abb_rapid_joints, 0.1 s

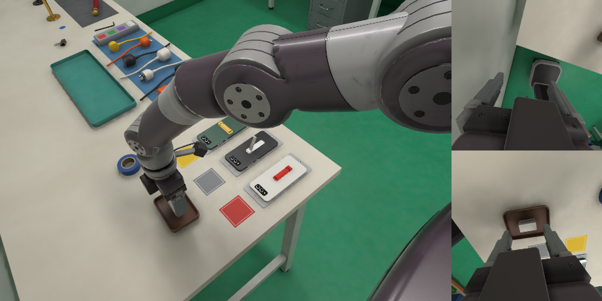R joints -19 83 14 39 1 42 -61, 559 -12 60, 2 2 -100, 98 -18 1, 68. L joints 22 24 27 104 0 25 -22, 391 326 257, 0 0 -100, 0 -100 0, 94. Torso joints 850. Camera 184 125 662, 49 -41 -77, -72 -69 -8
T_ROB_R: MoveAbsJ [-19.2,83.4,14.2,38.7,0.8,42.5,-61.2], vmax, fine, tool0;
T_ROB_R: g_MoveTo 67.7;
T_ROB_L: MoveAbsJ [22.5,23.8,27.1,103.7,0.0,25.3,-22.5], vmax, fine, tool0;
T_ROB_L: g_MoveTo 94.0;
Set_torso [849.6];

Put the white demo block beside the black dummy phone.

T_ROB_R: MoveAbsJ [-19.1,83.5,14.1,38.5,0.8,42.6,-61.2], vmax, fine, tool0;
